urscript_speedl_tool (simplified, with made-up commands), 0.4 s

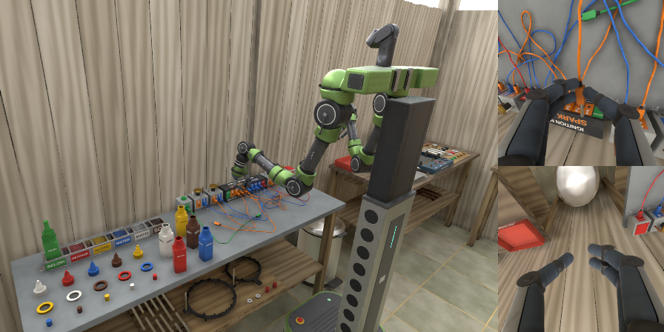R 629 572 1995, -18 90 40, -88 3 -47, 22, tips 0 -20 145, 12 19 147, -12 19 147. L 11 767 1567, 23 94 23, -81 32 -49, 5, tips 0 11 143, 12 -11 147, -12 -12 146. Base. Camera 902, 2 38 93, 100 -5 0

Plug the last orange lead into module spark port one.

right: speedl(in_tool([0.000, 0.000, 0.000, 0.00, 0.00, 0.00]), a=5)
right: rq_move(211)
right: set_thumb([0.000, 0.000, 0.000])
right: set_index([0.000, 0.000, 0.000])
right: set_middle([0.000, 0.000, 0.000])
left: speedl(in_tool([-0.074, 0.049, 0.141, 0.27, -0.06, -0.20]), a=5)
left: rq_move(255)
left: set_thumb([0.000, 0.000, 0.000])
left: set_index([0.000, 0.000, 0.000])
left: set_middle([0.000, 0.000, 0.000])
set_base([0.000, 0.000, 0.000])
